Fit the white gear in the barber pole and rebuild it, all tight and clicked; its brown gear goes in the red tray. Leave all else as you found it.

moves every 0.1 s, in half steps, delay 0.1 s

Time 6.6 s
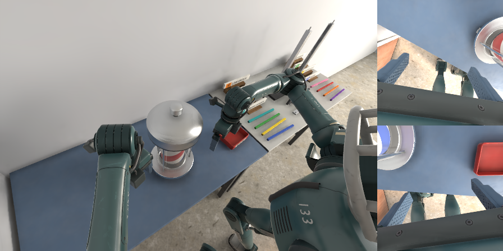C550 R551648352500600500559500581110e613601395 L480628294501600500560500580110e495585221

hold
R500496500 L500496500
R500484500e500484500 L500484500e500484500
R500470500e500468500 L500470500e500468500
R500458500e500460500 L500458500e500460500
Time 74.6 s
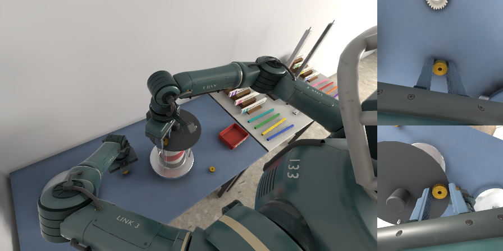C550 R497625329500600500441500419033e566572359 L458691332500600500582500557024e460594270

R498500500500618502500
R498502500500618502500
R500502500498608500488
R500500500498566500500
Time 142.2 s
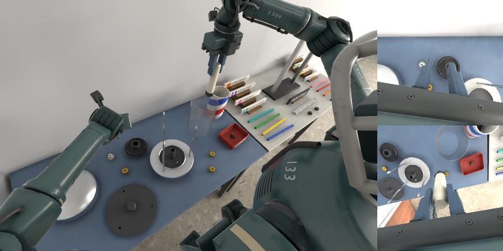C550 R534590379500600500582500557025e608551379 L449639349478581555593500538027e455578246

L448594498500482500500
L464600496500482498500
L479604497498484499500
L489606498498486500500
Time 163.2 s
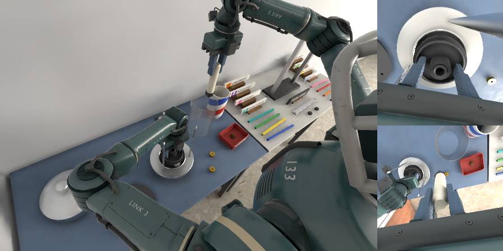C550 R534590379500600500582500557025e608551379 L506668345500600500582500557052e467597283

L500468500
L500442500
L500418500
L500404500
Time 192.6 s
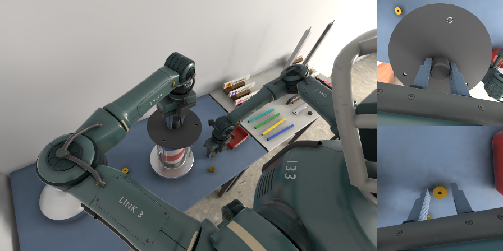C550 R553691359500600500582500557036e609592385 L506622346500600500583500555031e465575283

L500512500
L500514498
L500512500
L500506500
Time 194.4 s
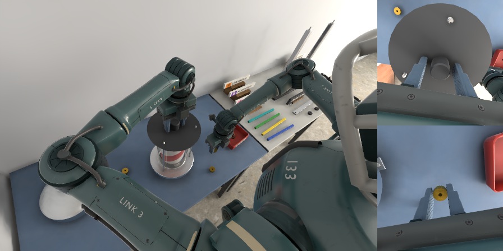C550 R553675359499600500576501565025e612582387 L506625346500600500583500555048e465577283

R501396498500478498500 L500452498
R499396494500476498500e516436498 L495428497
R496396491500474500500e511438493 L486416495500500498492
R490398484500474500500e506444492 L462438486e492466475
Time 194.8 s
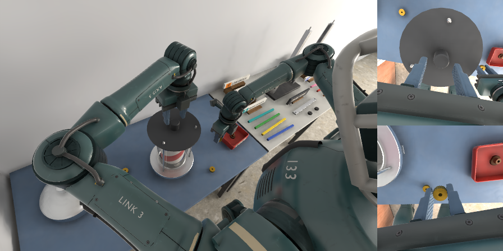C550 R553652358499600500563500578025e617568386 L504610345500600500583500555042e465570282

R486400477500474498500e498450490 L436472480500498500500e484470457
R478406466500472498500e482452486 L421508478e477492448
R471416454500472500500 L414534477e475516446
R461434437500474500500 L414552475
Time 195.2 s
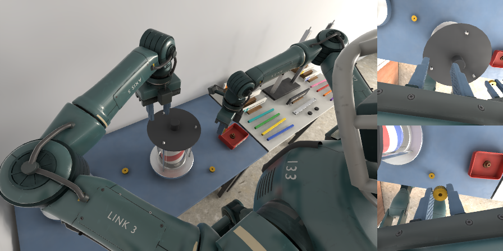C550 R549633353500600500548500588025e615560384 L490609341500600500583500556040e462567275

R450452428500474500500 L420560476
R439464426500474500500 L427568478
R430470430500476500500 L432574481
R420472441500476500500e414490457 L439580484
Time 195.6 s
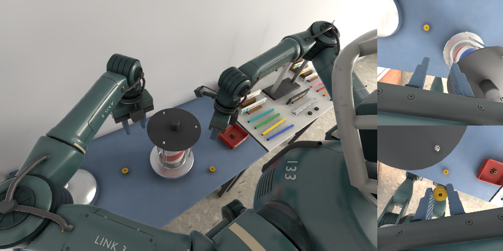C550 R535622336500600500527500596025e596554377 L471625336501600500583499556040e457576262

R411472455500474500500e419494453 L447586486500498502500
R405474473498476500500e425502452 L456590488
R402476486498476500500 L465594492
R400478495500476502500 L472596494
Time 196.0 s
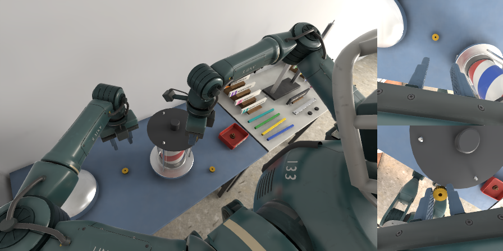C550 R514616329501600500508500600025e579554366 L462645333500600500582500557040e456584258

R405482500500478502500 L478598495
R426494501500480502500 L487600497500500500500
R449504502500484502500 L493600497
R474506504 L498598499
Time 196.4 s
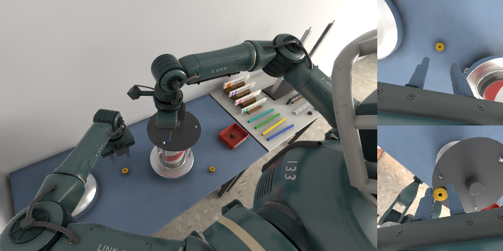C550 R497614328500600500493500600025e567558356 L458667332500600500582500557040e457593259

L500594500
L500574500500498500500
L500552500
L500526500
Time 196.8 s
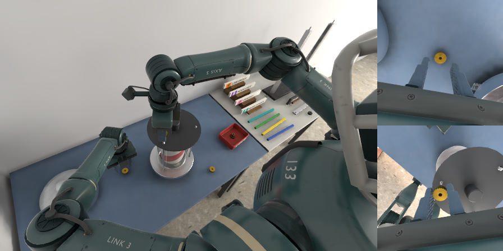C550 R497615329500600500493500600025e567558355 L458684332500600500582500558040e459600263

hold
L500500500
hold
R500504500 L500502500
R502522501 L500516502
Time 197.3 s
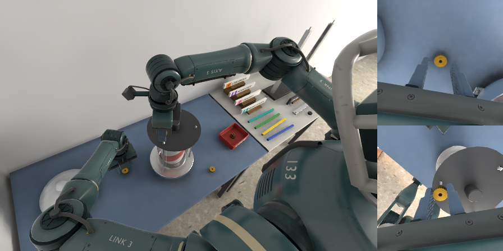C550 R497615329500600500493500600025e567558355 L458685332500600500582500558040e459601263

R503540503 L500530502
R501540504 L500530500
R500532500 L500520502500500500481
R500522498 L500510500
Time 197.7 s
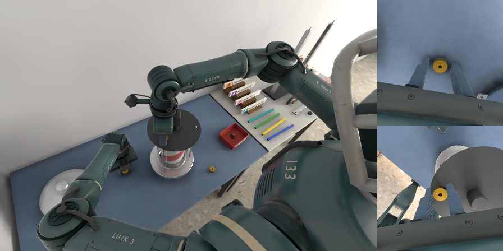C550 R497623329500600500493500600025e567562357 L458691332500600500582500558034e461604264

R500516500500508500500 L500504500
R500508500500546500500
R500506500500588500500
R500506500500608500500e501482494
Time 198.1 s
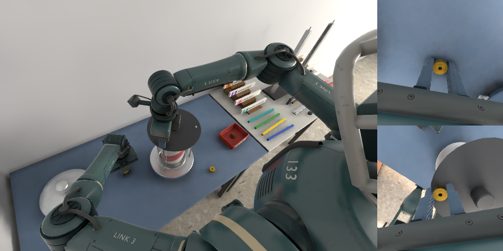C550 R497625329500600500527500596025e567562357 L458691332500600500582500558024e461604265

R500506500500612500500 L500500500500500500495
R500506498500612500500
R500506498500612500500
R497506497498612500500 L498500500
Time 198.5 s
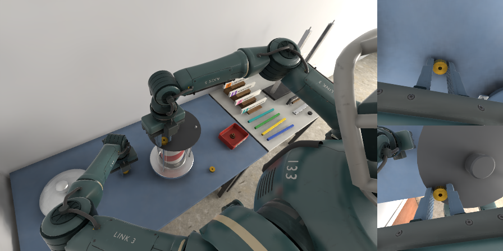C550 R497625329500600500590500544024e567558355 L458691332500600500582500557024e461604265

R497506497498612500500e499482488
R497506497500612502500
R495504497500612502500
R495504495499612502500
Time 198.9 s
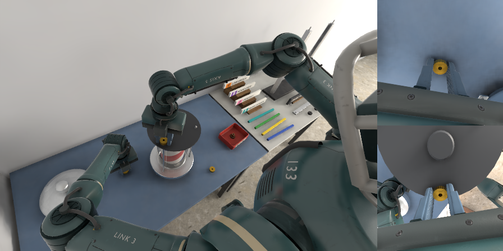C550 R498625330501600500593500462024e567554353 L458691332500600500582500558024e461604265

R493504496499612502500
R493504496499612502500
R493504497500614502500e497476480
R491504498500614502500
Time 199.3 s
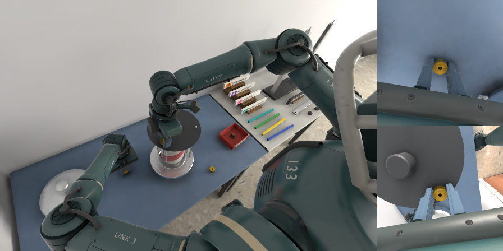C550 R498625329501600500533500406024e567550350 L458691332500600500582500558024e461604265

R491504498500612502500e497490486
R491504498499612504500e496496493
R492504500499612504500e500500500
R492504500500612502500e500500498
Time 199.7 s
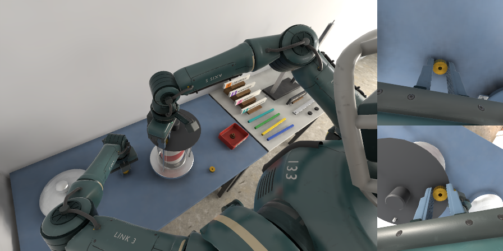C550 R498625329501600500451500413024e567548348 L458691332500600500582500557024e461604265

R492504500500612502500e498504500
R492504502500614502500e498504500
R492504502499614502500e500502500
R494504501500612502500e500502502
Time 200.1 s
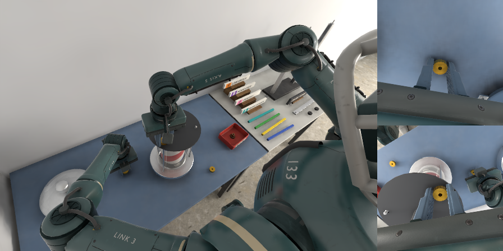C550 R498625329501600500402501479024e566548348 L458691332500600500582500558024e461604265

R494504501500612502500
R494504501500614502500
R494504501500606502500
R496504501500566502500
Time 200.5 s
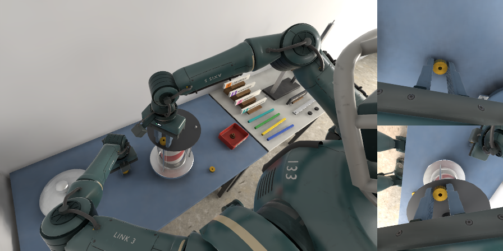C550 R498625329501600500418501558024e566546345 L458691332500600500582500558024e461604265

R496504501
R496504501500504502500
hold
R498500500500500500500
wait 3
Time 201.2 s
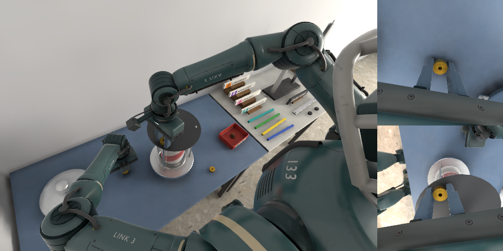C550 R498625329501600500424501566024e566545345 L458691332500600500582500558024e461604265

R500500500
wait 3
R500500500500500500510
R500500500500500500509
hold
R498502500500470502500
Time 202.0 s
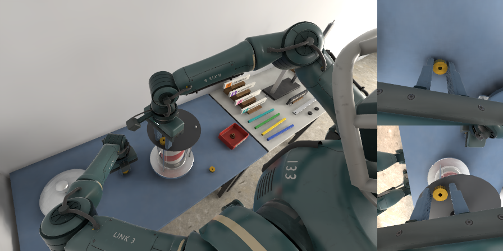C550 R498625329501600500424501566033e566545345 L458691332500600500582500558024e461604265

R498504500500422502500e501530531
R498504500500392500500
R499502502500384500500
R500500500502382500500
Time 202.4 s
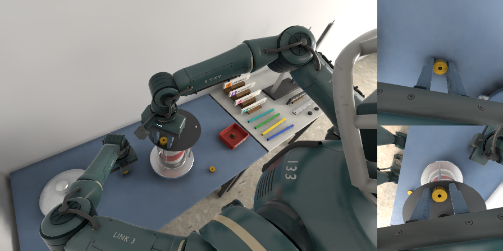C550 R497626329500600500402500521033e566550349 L458691332500600500582500558024e461604265

R502500500502382500500
R500500502500382500500
R500500502500382498500
R500500500502384500500
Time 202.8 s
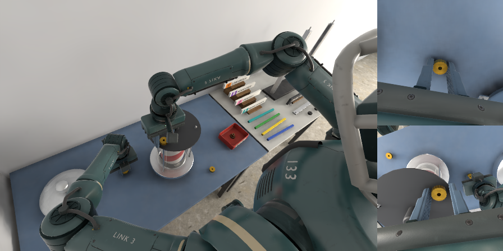C550 R497626329500600500430500429033e567556354 L458691332500600500582500558024e461604265

R500500498500384500500
R500502500500382500500
R500502502500382500500
R500500500500384500500
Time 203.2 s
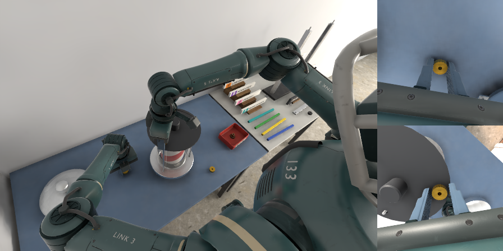C550 R497626329500600500512500401033e567560356 L458691332500600500582500558024e461604265

R500500500500384500500
R500500500502382500500
R500500500502382500500
R500500498500382498500e498510500
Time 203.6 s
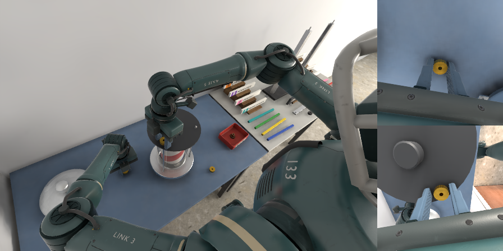C550 R497626329500600500585500447033e566564357 L458691332500600500582500557024e461604265

R500500500500382498500
R500500500500382500500
R502500500500384500500
R500500500500384500500
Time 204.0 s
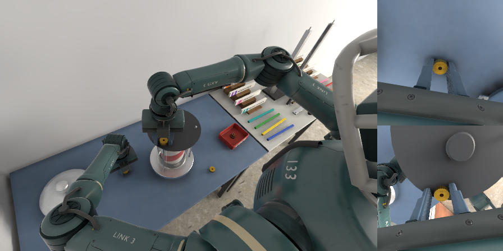C550 R497626329500600500597500522033e566566358 L458691332500600500582500558024e461604265

R500502500500382500487
R500500500500414500500
R500500500502462500500
hold
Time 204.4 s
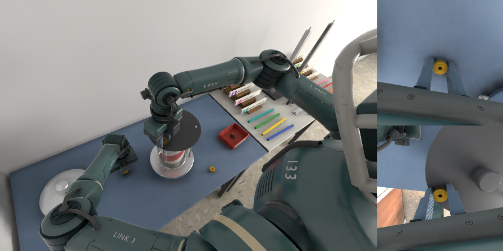C550 R497626329500600500550500587025e566568358 L458691332500600500582500557024e461604265

R500500500500500500500
R500500500500532500495
R500500500500580500500
R500500498500608500500e501484496
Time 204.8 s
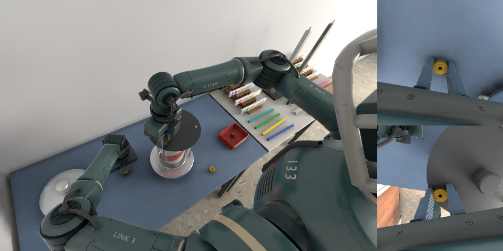C550 R497626329500600500564500577024e566567358 L458691332500600500582500558024e461604265

R498500499500616500500
R498500499500618500500
R498500499500618502500
R497500497500616502500
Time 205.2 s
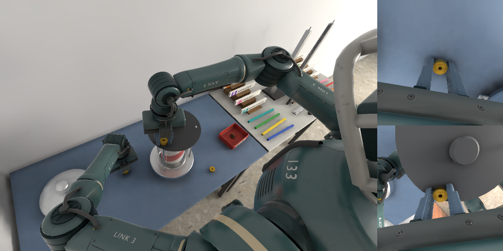C550 R498626329501600500600499500024e566564357 L458691332500600500582500557024e461604265

R495500497500616502500
R495500497499618502500
R493500497499618502500
R493500497500618502500
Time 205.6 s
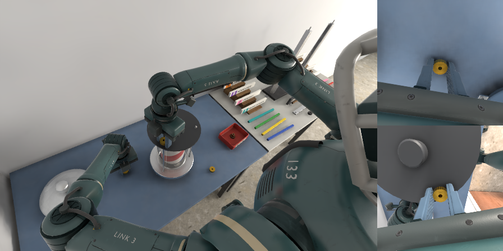C550 R498626329501600500563499422024e567562357 L458691332500600500582500557024e461604265

R494500499500618502500e500478490
R492500500500618502500
R492500500501618504500
R492500500501618504500
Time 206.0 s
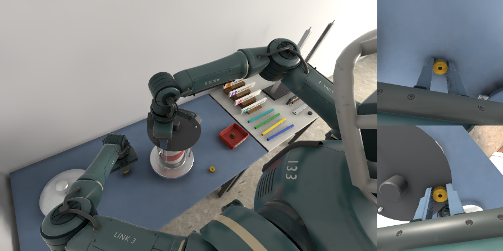C550 R498626329501600500479500402024e567558355 L458691332500600500582500557024e461604265

R492500502500618502500
R492498502500618502500
R492498502500618502500
R494498501500618502500
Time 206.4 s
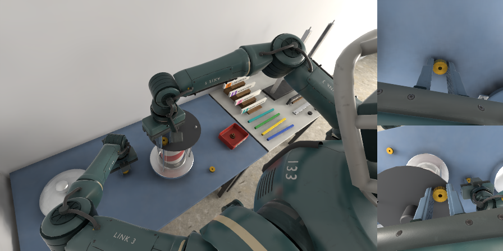C550 R498626329501600499410500456024e567554353 L458691332500600500582500558024e461604265

R494498501500618502500
R494498501500618502500e499472478
R494498501502616501500
R496498501502586501500
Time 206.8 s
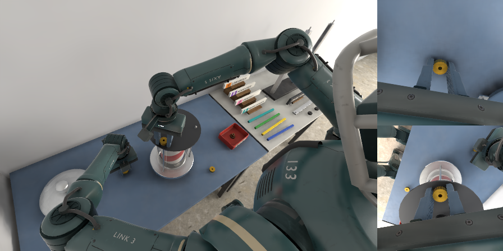C550 R498626329501600499405501532024e566550350 L458691332500600500582500558024e461604265

R496498501500538502500
hold
hold
R496498501500500502510
